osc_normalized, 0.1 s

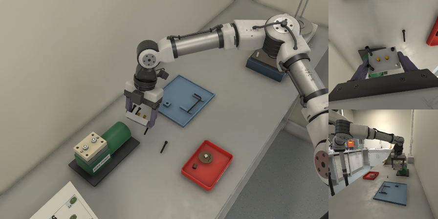R 785 45 105, -3 26 -96, -100 -8 1, 78. Base. Camera 379 533 866, 36 -55 -75, -82 -57 3

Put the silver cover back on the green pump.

[0.021, 0.057, 0.082, -0.109, -0.019, 0.143, -0.23, 0.000, 0.000, 0.000]
